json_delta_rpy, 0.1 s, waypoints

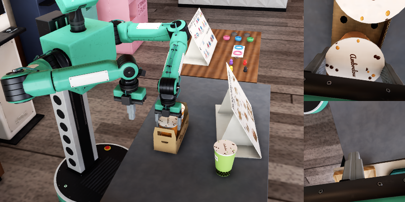R 583 -299 309, -1 0 -100, 97 25 -1, 0. L 600 -64 114, -1 -1 -100, 97 24 -1, 89. Base. Camera 1229 -1093 1028, -48 69 -54, 84 54 -5

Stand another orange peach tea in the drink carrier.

{"right": {"position": {"x": 0.1, "y": 0.4, "z": -0.1}, "rotation": {"roll": -0.1, "pitch": 0.0, "yaw": 0.0}}, "left": {"rotation": {"roll": 0.0, "pitch": -0.2, "yaw": -0.1}, "grip": 1.00}, "base": {"forward": 0.1, "left": 0.1, "turn_left": 0.0}}
